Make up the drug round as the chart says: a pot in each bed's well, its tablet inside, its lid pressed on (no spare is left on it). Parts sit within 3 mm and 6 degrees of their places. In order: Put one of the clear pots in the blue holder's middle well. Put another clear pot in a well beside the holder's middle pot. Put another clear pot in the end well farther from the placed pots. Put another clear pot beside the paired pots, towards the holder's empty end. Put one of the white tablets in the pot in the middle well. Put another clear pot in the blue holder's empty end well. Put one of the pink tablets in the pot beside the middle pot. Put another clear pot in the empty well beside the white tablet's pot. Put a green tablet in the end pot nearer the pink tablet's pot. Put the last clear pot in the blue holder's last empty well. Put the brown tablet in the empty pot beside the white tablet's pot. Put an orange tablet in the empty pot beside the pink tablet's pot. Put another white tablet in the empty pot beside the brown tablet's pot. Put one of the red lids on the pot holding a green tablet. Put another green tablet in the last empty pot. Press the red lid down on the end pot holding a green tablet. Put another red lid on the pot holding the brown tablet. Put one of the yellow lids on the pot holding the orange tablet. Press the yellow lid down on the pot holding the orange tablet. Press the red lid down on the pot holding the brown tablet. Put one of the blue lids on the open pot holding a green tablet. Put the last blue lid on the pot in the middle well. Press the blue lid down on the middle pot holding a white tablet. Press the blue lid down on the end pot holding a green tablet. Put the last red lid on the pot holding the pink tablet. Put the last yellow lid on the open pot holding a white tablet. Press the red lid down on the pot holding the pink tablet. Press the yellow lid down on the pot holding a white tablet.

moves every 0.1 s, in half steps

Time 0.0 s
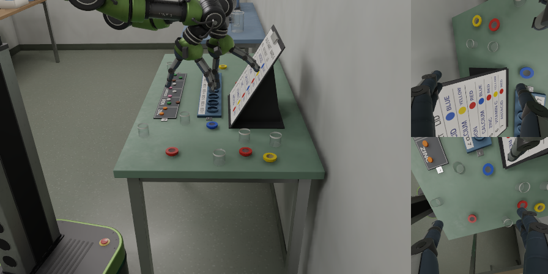C529 R487606533500600500597500478126t500425646i512574647m488574647e423527504 L525605551547588489414548520126t500575645i512426647m488426647e429556573

R493496497t500501500i500499500m500499500 L496498499t500499500i500501500m500501500
R506502500504498489500t500509500i500491500m500491500 L499498504499502497500t500491500i500509500m500509500
R528510505511492472500t500512500i500488500m500488500 L500498511499506493500t500488500i500512500m500512500
R537516504518488462500t500511500i500489500m500489500 L499500519497510490500t500489500i500511500m500511500
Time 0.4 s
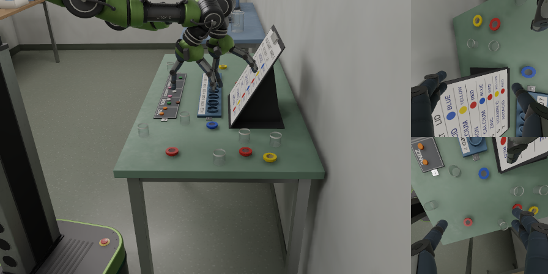C529 R490607534509600504598492480111t500435646i512563647m488563647e421532504 L525605552548587488416550521112t500565646i512436647m488436647e429556573

R536512502518484460500t500510499i500490499m500490499 L497502523498512488500t500489500i500511500m500511500
R525508497517480464500t500511500i500489500m500489500 L498502525498512488500t500489500i500511500m500511500
R520506493514478465500t500511500i500489500m500489500 L501502529496514488500t500489500i500511500m500511500
R515504491514476465500t500512500i500488500m500488500 L500502532497514486500t500489500i500511500m500511500
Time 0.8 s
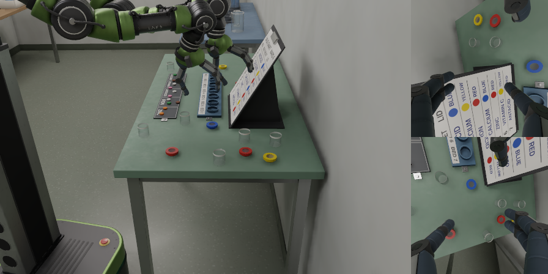C529 R496609534530594516595472490086t500448646i512551647m488551647e414544500 L526606557553583482422556527086t500552646i512449647m488449647e425560577

R511502489513472462500t500511500i500489500m500489500 L498502536500516485500t500489500i500511500m500511500
R506498485511468461500t500511500i500489500m500489500 L496502542502518486500t500489500i500511500m500511500
R501496481509466461500t500511500i500488500m500488500 L495500545502518486500t500489500i500511500m500511500
R494494476506462457500t500512500i500488500m500488500 L492502551502520484500t500489500i500512500m500512500
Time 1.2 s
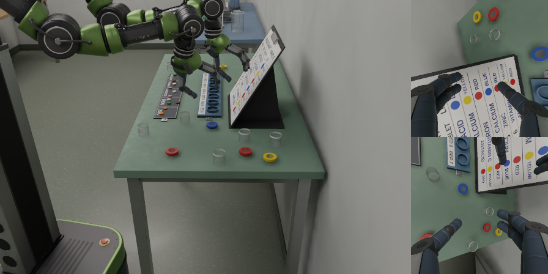C529 R498609532546583530587450505059t500461646i512537647m488537647e404555495 L526607565558578476430563535060t500539646i512462647m488462647e421564581

R487492473505458457500t500506499i500496499m500496499 L490504556503522482500t500495499i500504499m500504499
R479492468501454455500t500522494i500483496m500483496 L488506566506524481500t500478494i500517496m500517496
R471492460496450455500t500506499i500495499m500495499 L483506573507524481500t500496499i500503499m500503499
R459496451490448455500t500520495i500484497m500484497 L480508581511524483500t500481495i500516497m500516497
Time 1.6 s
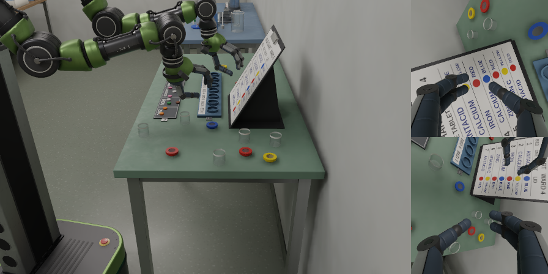C529 R495607526556569546565429528032t500476643i512525645m488525645e392566490 L524608577562572469444568546035t500525643i512473645m488473645e414568586

R450498448486444455500t500492503i500505502m500505502 L477508588513526484500t500507503i500497502m500497502
R440502439480442458500 L474512597515528484500t500507502
R433506432474442462500 L468514606519528486500
R424512422469442464500 L463518614522528487500
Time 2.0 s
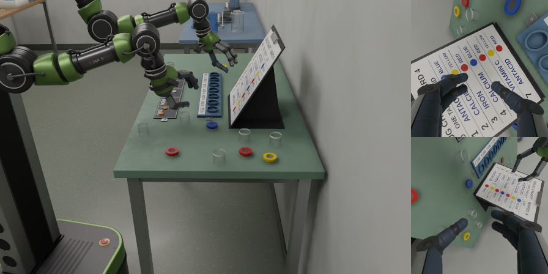C529 R485608515554562557531422555042t500470646i512529647m488529647e377574484 L520610594563569465460568561042t500530645i512471647m488471647e407571591

R416518414463444468500i500501500m500501500 L458520619524528488500
R411524406459444473500 L454524626527528492500i500499500m500499500
R407530400457446478500 L447526632530526495500
R403534392455450484500 L443528637531526497500
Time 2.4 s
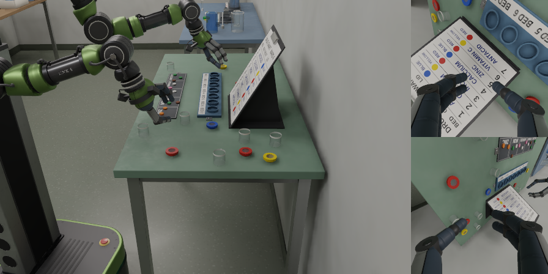C529 R469612498545568559496436577044t500469646i512530647m488530647e360579480 L511615617560572466475558578043t500531645i512470647m488470647e401574597

R401536387451452489500 L439530639532526502500
R401536382451456493500 L436532642533526505500
R403536383451460498500 L432534643534524507500
R403536383454466503500 L428534641532524511500
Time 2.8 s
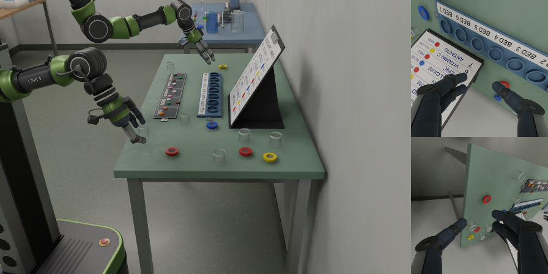C529 R451619477533582547471461588044t500469646i512530647m488530647e345580479 L500621643553580472487541590044t500531645i512470647m488470647e397574602

R404532386454470507500 L425534638533522513500
R407530389457472511500 L425532634530522516500
R411526395460476514500 L424532629529522518500
R417522402464480514500 L426528625527520519500
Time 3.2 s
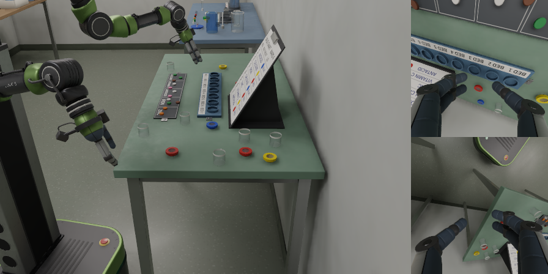C529 R435625458521593529458482589044t500469646i512530647m488530647e334580482 L487628668541589480498523597044t500531645i512470647m488470647e395574608

R423518408466482514500 L427528617526520521500
R428514417470486516500 L428524609524518520500
R431512425474488516500 L429522601521518522500
R437510432477490514500 L432520593518516520500
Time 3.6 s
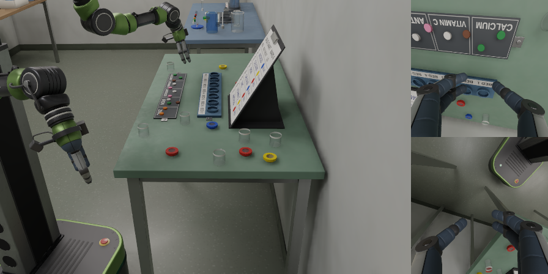C529 R422627443511599513451493587044t500469646i512530647m488530647e329579485 L474633687527596488507510599044t500531645i512470647m488470647e396572615

R441508437480490513500 L438516585516514519500
R445506443481492514500 L442516576514514519500
R448504447481494514500 L444512568512514518500
R458502459487496512500 L449512563510512517500
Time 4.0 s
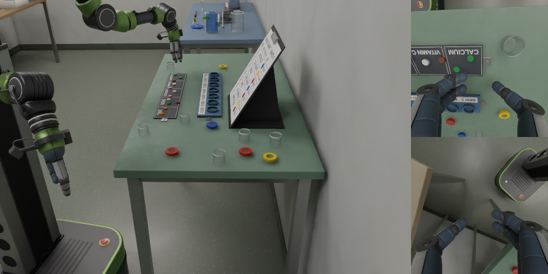C529 R412628432502600502447499585044t500469646i512530647m488530647e327579488 L463636702515599494515504599044t500531645i512470647m488470647e397569621

L453510557509512516500
R490500492 L456508551509510515500
L458506546507510514500
L461506543506510513500
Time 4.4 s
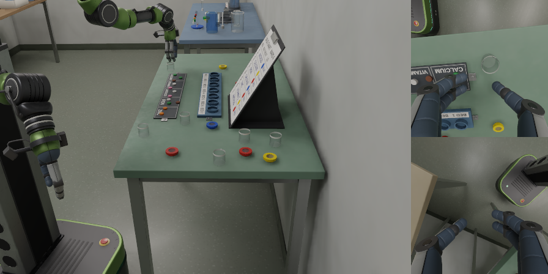C529 R410629431500600500447500585044t500469646i512530647m488530647e327579489 L456638711506600498522501598044t500531645i512470647m488470647e397566626

L463506539506510513500
L471504529504506510500
L481502514
hold
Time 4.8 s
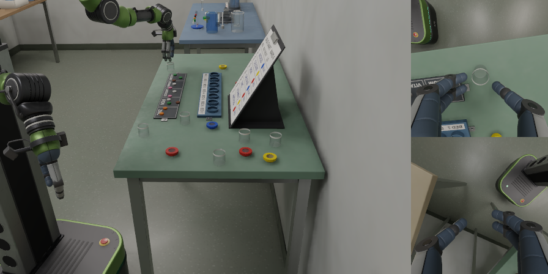C529 R410629431500600500447500585044t500469646i512530647m488530647e327579489 L451639716500600500525500597044t500531645i512470647m488470647e398564630

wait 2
L498498499
hold
R496498499
R495498496
hold
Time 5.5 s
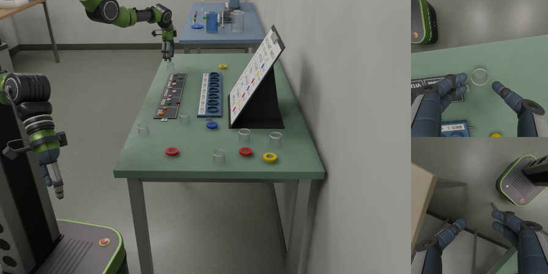C529 R410628431500600500447500585044t500469646i512530647m488530647e327579489 L451639716500600500525500597044t500531645i512470647m488470647e398564630

hold
hold
R498500499
L498508499
L499520502
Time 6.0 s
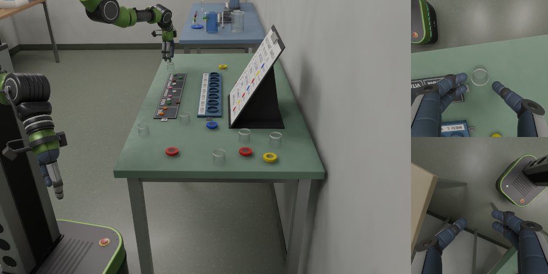C529 R410628431500600500447500585044t500469646i512530647m488530647e327579489 L451640716500600500525500597044t500531645i512470647m488470647e398564630

L499534504
L497542501
L498538499
L498528499
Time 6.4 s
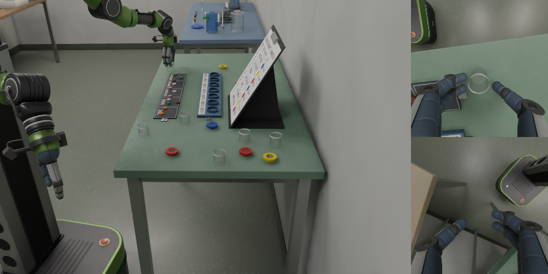C529 R410628431500600500447500585044t500469646i512530647m488530647e327579489 L451647717500600500525500597044t500531645i512470647m488470647e400562633

hold
L496504499
hold
L497498497
hold
R500498496 Lt500496500i500504500m500504500
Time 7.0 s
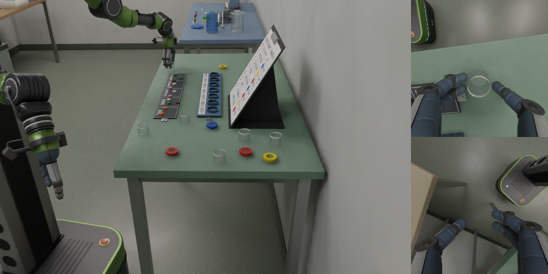C529 R410628431500600500447500585044t500469646i512530647m488530647e327579489 L451649717500600500525500597044t500531645i512470647m488470647e400561634

R508488475498502499500 L498498499i500505500m500505500
R519480452498504499500 Lt500496500i500505500m500505500
R534478425500506500500 L498498499t500496500i500505500m500505500
R543486409500508500500 Lt500496500i500505500m500505500
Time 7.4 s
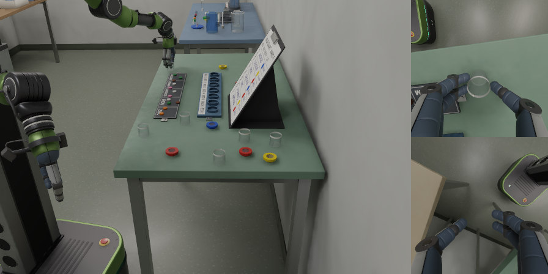C529 R413626424500600500448500586044t500469646i512530647m488530647e333580486 L451649717500600500525500597034t500526645i512476647m488475647e400561634

R547494398500508500500 Lt500496500i500505500m500505500
R548502397500510500500 L499494497500502500500t500499500i500501500m500501500
R547514400498510499500 L504468491500506500500t500496499i500503499m500503499
R542528407498508499500 L511442478500510500500t500493498i500505498m500505498
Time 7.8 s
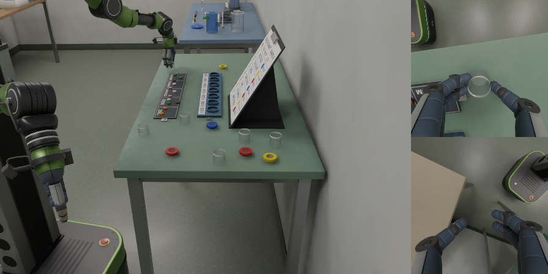C529 R422626406500600500453500589044t500469646i512530647m488530647e348580475 L452647716500600500526500597031t500526646i512477647m488477647e400562633

R530542430498506499500 L530438452500516500500t500491497i500506498m500506498
R518546455499506497500 L548454424500522500500
R506536479 L562476406500524500500i500507498m500507498
L566490400500524500500
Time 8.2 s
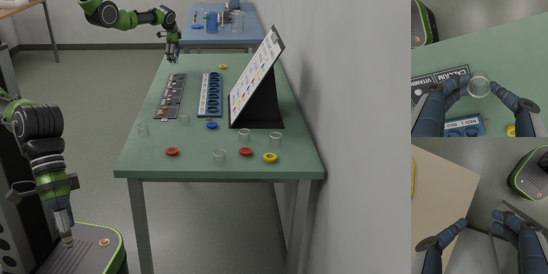C529 R427633396500600500457500590044t500469646i512530647m488530647e354579469 L459639705500600500537500593029t500524645i512478646m488478646e398567624

R498504499500500500500 L567498398498524499500
L567500398498526499500
L569498398498526499500
L569498398500526500500
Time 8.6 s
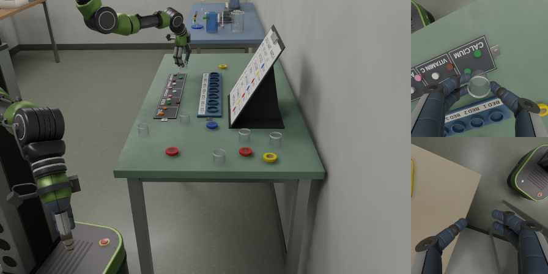C529 R427634396500600500457500590044t500469646i512530647m488530647e354579469 L472639687500600500551500586029t500524645i512478646m488478646e399570615

L570496397501524498500
L568498396498524499500
L567498398498524499500
L566498400498524499500
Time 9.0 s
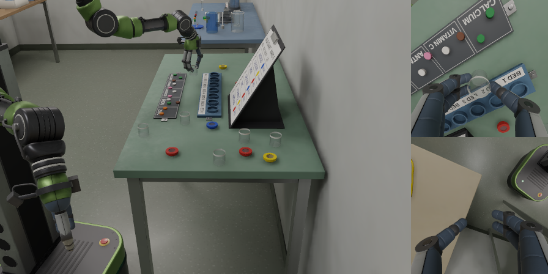C529 R427634396500600500457500590044t500469646i512530647m488530647e354579469 L485638669500600500564500577029t500524645i512478646m488478646e401571609

L567498398498524499500
L569498398498524499500
L569498398501526498500
L566500401501524498500
